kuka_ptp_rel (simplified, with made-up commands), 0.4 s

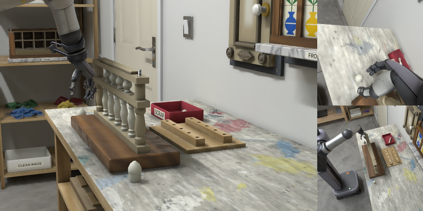R joints 111 -1 55 86 -82 -49 64, 473 130 88, -29 -10 -95, 90 32 -31, 42, tips 13 12 104, 20 66 105, 6 66 105, -8 33 56. Torso joints 828. Base. Camera 162 -1399 364, 35 92 -20, 94 -35 0

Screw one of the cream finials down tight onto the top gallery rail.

PTP_REL {A1 -1.32, A2 -0.69, A3 -1.07, A4 -0.74, A5 -0.98, A6 1.15, A7 0.61}
GRIP(37.9)
SET_thumb({thumb_x -0.2, thumb_y 3.9, thumb_z 0.0})
SET_index({index_x 0.0, index_y -2.0, index_z 0.0})
SET_middle({middle_x 0.0, middle_y -1.9, middle_z 0.0})
SET_ring({ring_x -1.0, ring_y 0.9, ring_z -1.0})
